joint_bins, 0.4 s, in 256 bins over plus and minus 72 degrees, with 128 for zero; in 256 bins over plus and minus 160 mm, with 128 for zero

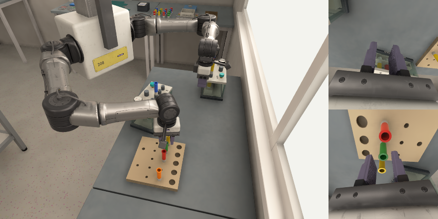R joints 89 28 -94 86 -91 85 -78, 585 -127 109, 0 0 -100, -70 -71 0, 32. L joints 94 43 -88 104 94 -93 -90, 520 196 188, 0 0 -100, 48 -88 0, 26. Torso joints 322. Base. Camera 928 -518 739, -50 55 -67, 74 68 1

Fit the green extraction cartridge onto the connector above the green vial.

124 127 126 127 125 124 128 87 128 128 128 128 128 128 128 72 128 128 128 128
